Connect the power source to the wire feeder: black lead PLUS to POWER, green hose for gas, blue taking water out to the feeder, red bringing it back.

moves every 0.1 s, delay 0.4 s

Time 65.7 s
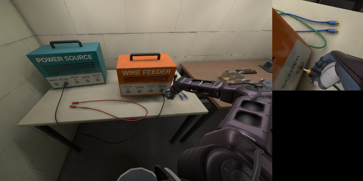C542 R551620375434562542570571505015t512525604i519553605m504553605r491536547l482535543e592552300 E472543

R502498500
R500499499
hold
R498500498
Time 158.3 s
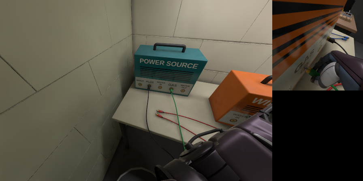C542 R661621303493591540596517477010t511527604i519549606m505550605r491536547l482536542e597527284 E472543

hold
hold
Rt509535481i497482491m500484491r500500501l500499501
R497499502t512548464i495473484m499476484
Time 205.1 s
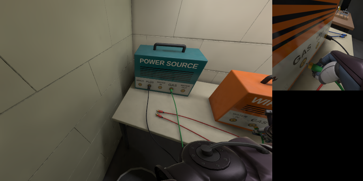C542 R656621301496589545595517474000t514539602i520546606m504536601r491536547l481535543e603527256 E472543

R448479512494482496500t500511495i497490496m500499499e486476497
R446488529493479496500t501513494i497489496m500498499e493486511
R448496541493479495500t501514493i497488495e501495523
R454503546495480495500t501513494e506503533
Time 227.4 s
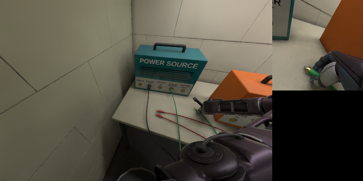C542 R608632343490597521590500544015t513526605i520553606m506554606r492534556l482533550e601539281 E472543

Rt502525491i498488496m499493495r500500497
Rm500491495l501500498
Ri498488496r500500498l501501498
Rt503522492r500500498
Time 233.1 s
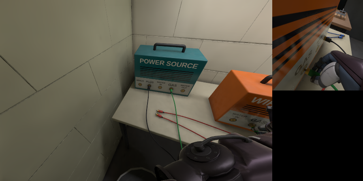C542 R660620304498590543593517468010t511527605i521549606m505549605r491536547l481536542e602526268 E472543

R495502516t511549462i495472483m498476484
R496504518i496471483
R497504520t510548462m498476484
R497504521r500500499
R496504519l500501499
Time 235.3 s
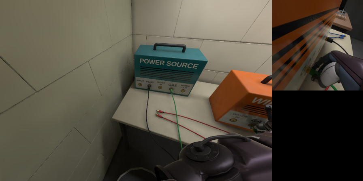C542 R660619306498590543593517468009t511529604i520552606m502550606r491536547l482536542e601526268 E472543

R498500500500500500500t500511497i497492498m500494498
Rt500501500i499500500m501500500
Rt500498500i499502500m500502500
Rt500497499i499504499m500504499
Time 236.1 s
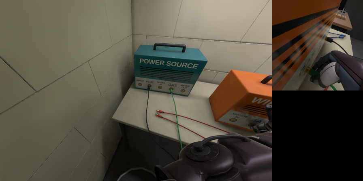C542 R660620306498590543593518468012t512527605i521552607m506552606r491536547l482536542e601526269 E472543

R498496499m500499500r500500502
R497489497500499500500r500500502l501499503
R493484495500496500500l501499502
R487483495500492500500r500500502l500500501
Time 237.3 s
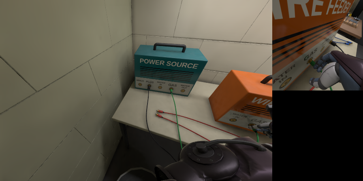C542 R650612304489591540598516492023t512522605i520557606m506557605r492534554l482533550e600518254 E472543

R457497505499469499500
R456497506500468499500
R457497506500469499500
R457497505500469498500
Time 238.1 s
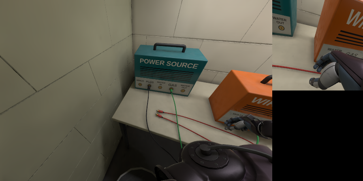C542 R613609306465593515566513574023t512522605i520557606m506557605r492534555l482533550e597514243 E472543

R455497506501469499500
R456498506501469499500e500499520
R456498506501469499500e500499522
R455497505501469500500
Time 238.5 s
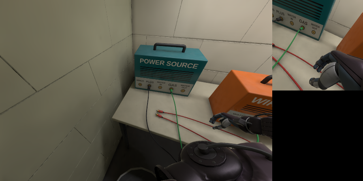C542 R595608308465594500528510595023t512522605i520557606m506557605r492534555l482533550e597512246 E472543

R456497505501469500500
R455497504502469500500
R455498504502469500500
R455497504502469500500
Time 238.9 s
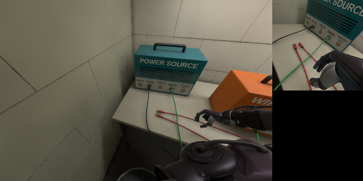C542 R577607309470594487484509598023t512522605i520557606m506557605r492534555l482533550e596511254 E472543

R459498504502472500500
R462498503501475501500
R470498502501481501500
R479498501501487500500
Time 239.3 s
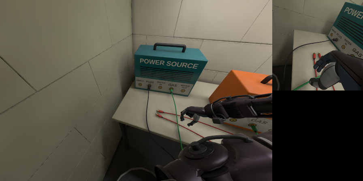C542 R560606311479595477443507582023t512522605i520557606m506557605r492534555l482533550e594510266 E472543

R488499500501492500500
hold
hold
hold
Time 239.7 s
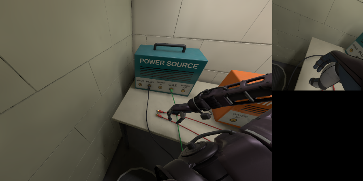C542 R545606312488595472418506557023t512522605i520557606m506557605r492534555l482533550e591510279 E472543

hold
hold
B499497499
B496493498
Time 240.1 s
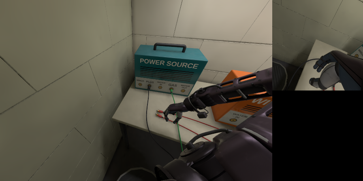C542 R542605312490596472414506550023t512522605i520557606m506557605r492534555l482533550e590510281 E472543

R500500500 B493488496
B490483493
B487478491
B485474489
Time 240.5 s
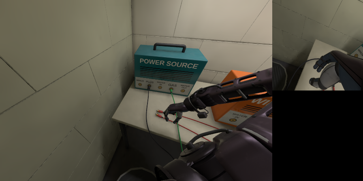C542 R543605312490596472414506551023t512522605i520557606m506557605r492534555l482533550e590510281 E472543

B482470487
B479466486
B477462485
B475457483
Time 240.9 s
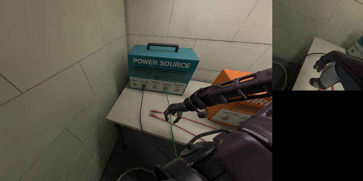C542 R543605312490596472414506551023t512522605i520557606m506557605r492534555l482533550e589510282 E472543

B473454481
B470452480
B469449479
R498499499 B467446478
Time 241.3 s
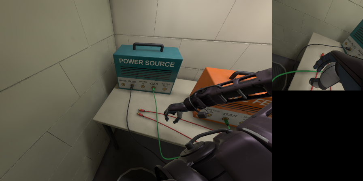C542 R543605312490596472414506551023t512522605i520557606m506557605r492534555l482533550e588510282 E472543

B466443477
B464442476
B464441476
B463440476
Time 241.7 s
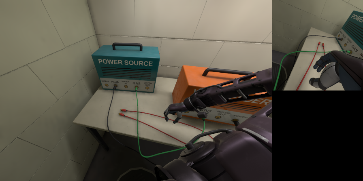C542 R543605312490596472414506551023t512522605i520557606m506557605r492534555l482533550e587510282 E472543

B463439475
B462439475
B462439475
B463440475
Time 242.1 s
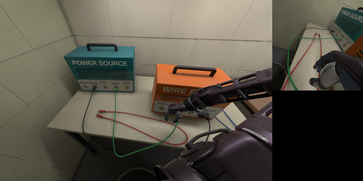C542 R542605312490596472414505551023t512522605i520557606m506557605r492534555l482533550e586510282 E472543

B464440475
B464441476
B465443477
B466445477
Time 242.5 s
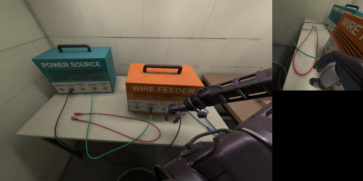C542 R542605312490596472414505551023t512522605i520557606m506557605r492534555l482533550e585510282 E472543

B468448479
B470450480
B472453481
B474457482
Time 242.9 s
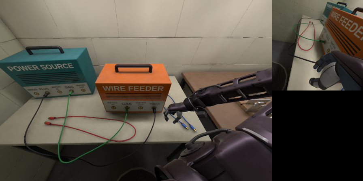C542 R542605312490596472414505551023t512522605i520557606m506557605r492534555l482533550e586510282 E472543

B475459483
B478464485
B481468487
B483472489
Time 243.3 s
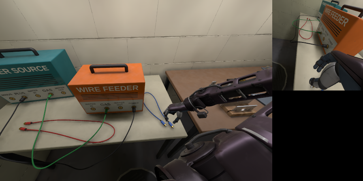C542 R542605312490596472414505551023t512522605i520557606m506557605r492534555l482533550e586510282 E472543

B486476491
B489481492
B492486494
B495491496
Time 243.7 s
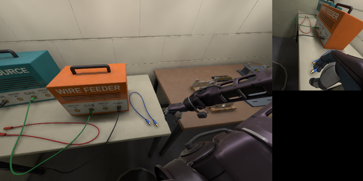C542 R542605312490596472414505551023t512522605i520557606m506557605r492534555l482533550e587510282 E472543

B497495498
hold
hold
hold
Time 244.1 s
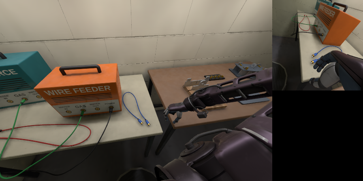C542 R542605312490596472414505551023t512522605i520557606m506557605r492534555l482533550e589510282 E472543

hold
R491502503500493500500
R481503507501486500500
R473505510501480500500
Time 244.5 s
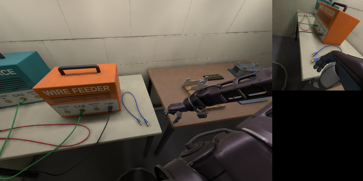C542 R542605312490596472414505551023t512522605i520557606m506557605r492534555l482533550e590510281 E472543

R468506512501477501500
R465507513501474501500
R463507514502472501500
R462506514502472502500
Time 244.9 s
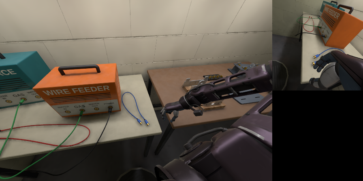C542 R538606314493596472408505539023t512522605i520557606m506557605r492534555l482533550e589511286 E472543

R462506514501471502500
R462506514501471502500
R462507514501471502500
R461507514501472502500
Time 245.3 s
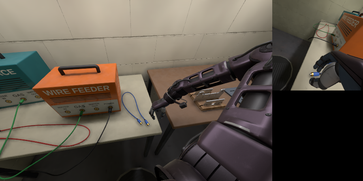C542 R524609320503596473400504503023t512522605i520557606m506557605r492534556l482533550e581518302 E472543

R463507513501473502500
R468506510501476502500
R474504508500480502500
R481503506500485502500
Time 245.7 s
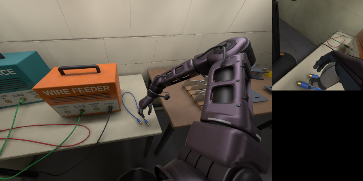C542 R510612326512596476408502462023t512522605i520557606m506557605r492534556l482533550e566524317 E472543

R487502503500491501500
R494501500501496501500
R498499499
R500499499
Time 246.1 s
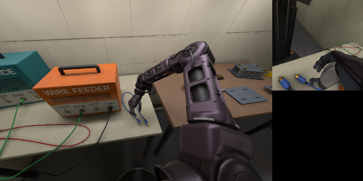C542 R498614330517597481425500434023t512522605i520557606m506557605r492534556l482533550e547529326 E472543

hold
hold
hold
hold
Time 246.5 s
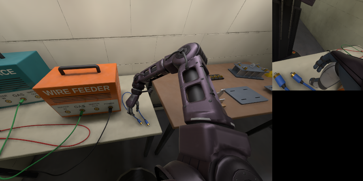C542 R495615331517597483429500430023t512522605i520557606m506557605r492534556l482533550e543530328 E472543

R500499497
R501499497
hold
hold
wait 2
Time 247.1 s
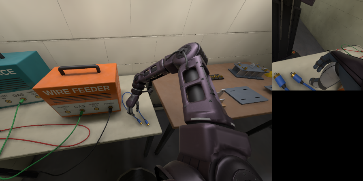C542 R495615331516597483428500430023t512522605i520557606m506557605r492534556l482533550e543530328 E472543

R500499500
R502497502501501501500
R505495505502502502500
R507492507503504504500e512494496
R510490510504506505500e515491494
R512488513505507507500e519490492
R515486515506508508500e524489489
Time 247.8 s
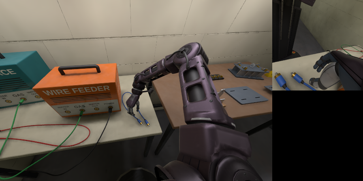C542 R496615331516597483428500430023t512522605i520557606m506557605r492534556l482533550e544530327 E472543

R517484517508510509500e526488487
R519483517509511511500e528488485
R520483518510512512500e531490482
R522482518510513513500e534493480
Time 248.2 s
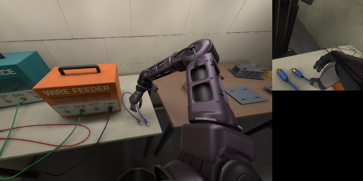C542 R500611336508599488423498436023t512522605i520557606m506557605r492534556l482533550e550527325 E472543

R524482518511514514500e537497477
R525484517512515515500e538501475
R524487515512516515500e538507474
R523489514511517516500e537511473
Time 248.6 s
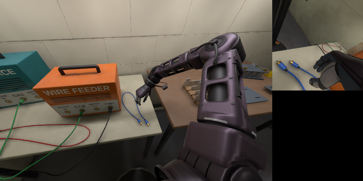C542 R507604344492600500415493448023t512522605i520557606m506557605r492534556l482533550e562522319 E472543

R520493512511518517500e537520473
R516498509510518516500e533525475
R511503508509517516500e529532478
R506504510508518514500e522533483
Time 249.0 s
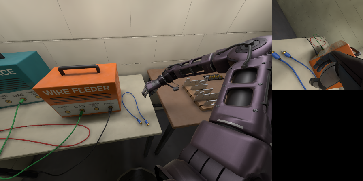C542 R516598352473594520408481465023t512522605i520557606m506557605r492534556l482533550e577522309 E472543

R504503516506520512500
R504503520503522508500
R503505520500522505500
R499509517497520503500
